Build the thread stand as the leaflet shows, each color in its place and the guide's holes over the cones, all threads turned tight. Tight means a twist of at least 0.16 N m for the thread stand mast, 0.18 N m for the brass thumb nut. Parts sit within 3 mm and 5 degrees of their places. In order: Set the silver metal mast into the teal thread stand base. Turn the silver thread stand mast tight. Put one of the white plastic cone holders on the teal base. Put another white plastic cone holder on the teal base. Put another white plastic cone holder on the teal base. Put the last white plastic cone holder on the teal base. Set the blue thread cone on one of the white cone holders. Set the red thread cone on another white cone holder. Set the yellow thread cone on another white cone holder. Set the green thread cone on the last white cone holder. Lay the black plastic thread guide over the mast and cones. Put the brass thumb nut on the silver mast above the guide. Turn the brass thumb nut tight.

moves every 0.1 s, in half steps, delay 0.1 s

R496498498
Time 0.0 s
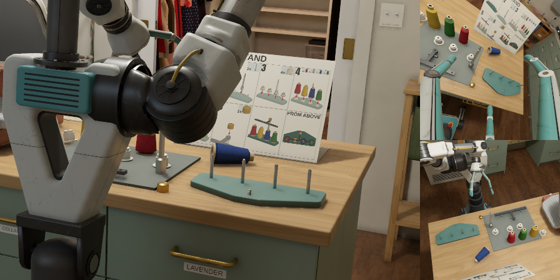C514 R476567620539567563589492455175t500404700i583548700m417548700e530485578

R497498501498498499500t500506500i495497500m505497500
R497498501498494499500t500512500i490494500m510494500
R499498506496486495500t500512500i490494500m510494500
R499500511492476494500t500511500i491495500m509495500
R500500516487466491500t500511500i490495500m510495500
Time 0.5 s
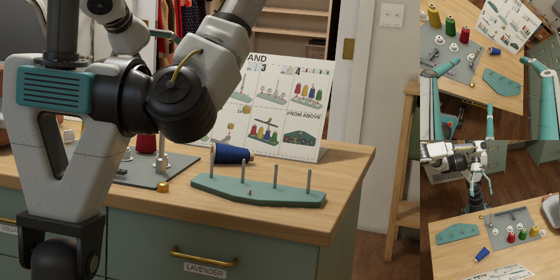C514 R476567620537568563590491457156t500416700i573542700m427542700e531486578

R502498522483460489500t500511500i491495500m509495500
R503496524484456487500t500511500i491495500m509495500
R503496524482454486500t500511500i491494500m509494500
R500496525482454486500t500511500i491494500m509494500
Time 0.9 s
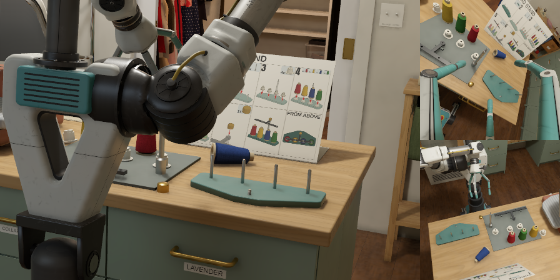C514 R476567623529571564596483476128t500430700i561536700m439536700e540492578

R500494525482454486500t500511500i490494500m510494500
R502494526482454488500t500511500i490495500m510495500e565554485
R502492526482454488500t500511500i490495500m510495500e561552483
R501492528482454488500t500512500i490494500m510494500e556550485
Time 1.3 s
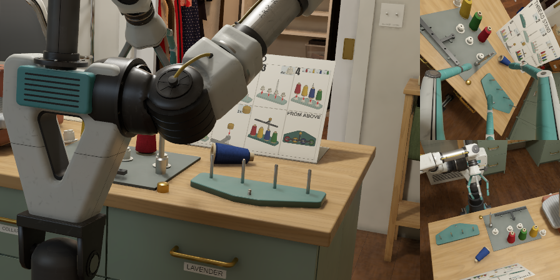C514 R476567627518576563597475502098t500446700i549528700m451528700e550499577

R501490528482452486500t500512500i490494500m510494500
R501490528484452487500t500512500i490494500m510494500
R499490527484452487500t500512500i489494500m511494500
R499490527482454488500t500513500i489494500m511494500
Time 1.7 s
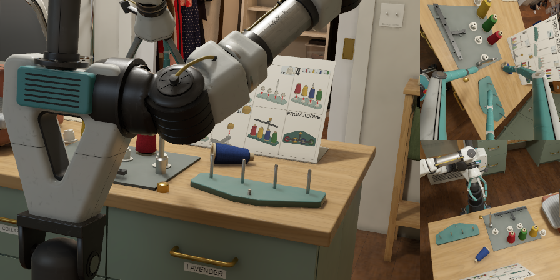C514 R476566632508581558591470529068t500462700i536521700m464521700e557506575

R498490529482454488500t500513500i489494500m511494500
R500488530482454488500t500506500i490494500m510494500
R498488529482452486500t500504500i495497500m505497500
R501488528482452486500t500503499i498498499m502498499
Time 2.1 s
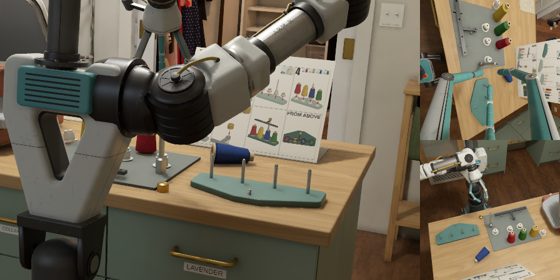C514 R476565636500586551579469553036t500477700i522513700m478513700e560513577

R498490529482454486500t500501500i499499500m501499500
R498492529482454486500e501522519
R497494530482454488500e495518522
R498494529482454488500
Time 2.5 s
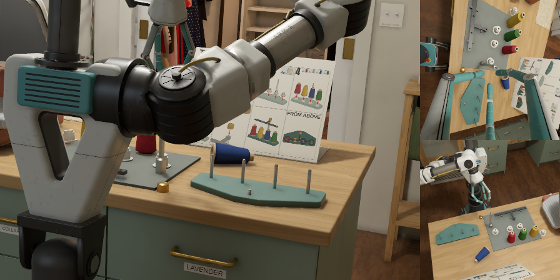C514 R476564640494591541561470574031t500479700i519511700m481511700e560517580

R498496529482454488500
R497500530482452486500
R496502529484452487500
R496506529482454486500
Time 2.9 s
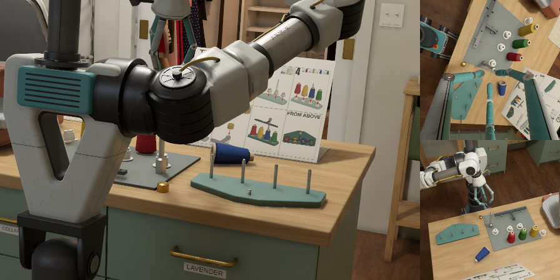C514 R476564644492595530538475589031t500478700i519511700m481511700e558519585

R496508529482454486500
R496512529482454486500
R496516529482454486500
R496520529482454488500
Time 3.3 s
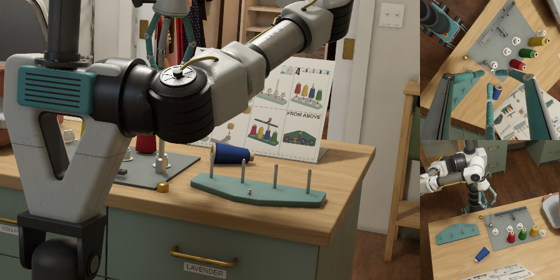C514 R476566648492598519513483598031t500478700i519511700m481511700e554521592

R496524529482454488500
R495526527483454489500
R496526525484458487500e466508534
R496524520488464489500
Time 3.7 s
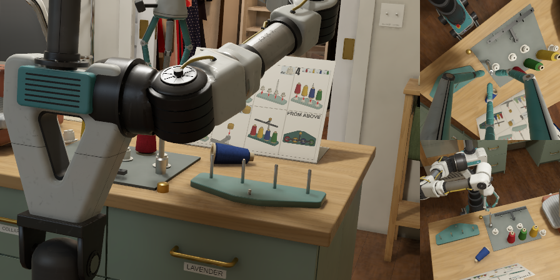C514 R476570652495600507488493599031t500478700i519511700m481511700e548524599

R496518516491474491500
R495510509494484494500
hold
hold
